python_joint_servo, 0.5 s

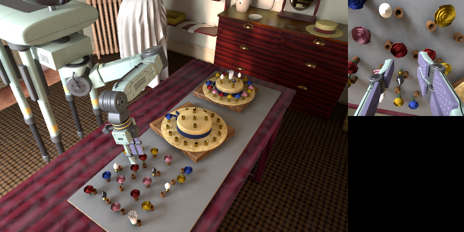R joints -40 107 79 117 -98 -94 -99, 659 -134 910, 19 8 -98, -35 94 1, 38. Torso joints 596. Base. Camera 1152 -604 1639, -44 64 -63, 82 57 1
arm.servo_j([-0.695, 1.873, 1.378, 2.041, -1.718, -1.642, -1.731])
arm.gripper.move(0.038)
torso.move(0.596)
base.move(0.000, 0.000, 0.000)

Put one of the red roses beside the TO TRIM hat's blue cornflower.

arm.servo_j([-0.670, 1.839, 1.384, 2.013, -1.721, -1.631, -1.639])
